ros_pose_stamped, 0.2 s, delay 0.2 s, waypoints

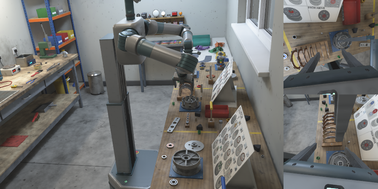R 402 61 140, 0 61 -79, 98 -15 -12, 121. L 433 130 184, 0 -25 -97, -4 -97 25, 94. Base. Camera 544 -1889 953, -22 89 -40, 98 20 -10
right_pose: {position: {x: 0.4017, y: 0.0614, z: 0.1403}, orientation: {x: -0.730, y: -0.602, z: -0.206, w: 0.250}}
right_gripper: {position: 0.1214}
left_pose: {position: {x: 0.4328, y: 0.1301, z: 0.1838}, orientation: {x: 0.992, y: -0.019, z: 0.002, w: 0.125}}
left_gripper: {position: 0.0942}
base: {forward: 0.0000, left: 0.0000, turn_left: 0.000}

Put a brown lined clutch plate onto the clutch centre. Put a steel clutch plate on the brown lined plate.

right_pose: {position: {x: 0.4062, y: 0.0963, z: 0.0836}, orientation: {x: -0.653, y: -0.654, z: -0.270, w: 0.269}}
left_pose: {position: {x: 0.4154, y: 0.2769, z: 0.2253}, orientation: {x: 0.906, y: 0.341, z: -0.089, w: 0.233}}
left_gripper: {position: 0.1272}
base: {forward: 0.0000, left: 0.0000, turn_left: 0.001}
